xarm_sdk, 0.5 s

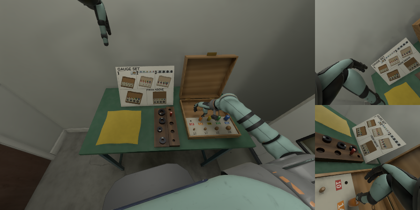R 392 -376 115, 0 0 -100, 92 38 0, 40, tips 13 12 104, 18 65 105, 4 65 106. L 485 41 544, 0 0 -100, -100 0 0, 81, tips 13 10 103, 18 -89 104, 3 -90 105. Base. Head -14 49. Camera 74 -22 658, 63 -16 -76, -25 -97 0
right.set_servo_cartesian([392.4, -376.1, 115.4, -179.9, 0.1, 112.6])
right.set_gripper_position(422)
right.move_thumb(12.7, 12.4, 104.5)
right.move_index(17.7, 64.9, 105.3)
right.move_middle(3.5, 65.2, 105.7)
left.set_servo_cartesian([485.2, 40.9, 544.2, 180.0, 0.1, -90.0])
left.set_gripper_position(850)
left.move_thumb(12.7, 10.3, 103.3)
left.move_index(17.8, -89.0, 104.3)
left.move_middle(3.4, -89.5, 105.3)
base.move(0.0, 0.0, 0.0)
head.move(-14.2, 48.7)

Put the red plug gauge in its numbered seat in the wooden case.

right.set_servo_cartesian([443.8, -270.2, 107.4, -179.9, 0.0, 112.6])
right.set_gripper_position(565)
right.move_thumb(12.8, 6.3, 104.3)
right.move_index(17.8, 72.2, 105.2)
right.move_middle(3.5, 72.3, 104.6)
left.set_servo_cartesian([486.8, 41.6, 543.7, 179.9, 0.1, -90.0])
